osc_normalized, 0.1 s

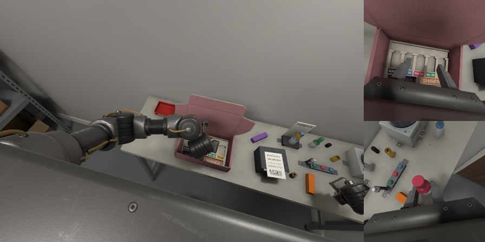R 384 -577 91, 30 -47 -83, -79 -61 6, 29. L 463 -11 103, 52 -11 -84, -11 -99 6, 66. Base. Head 15 58. Camera 116 16 795, 52 14 -84, 26 -97 0

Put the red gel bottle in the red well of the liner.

[0.032, 0.125, 0.089, 0.083, 0.069, 0.156, 1.00, 0.020, -0.052, 0.135, -0.150, 0.012, -0.123, 0.20, 0.000, 0.000, 0.000, 0.000, 0.000]
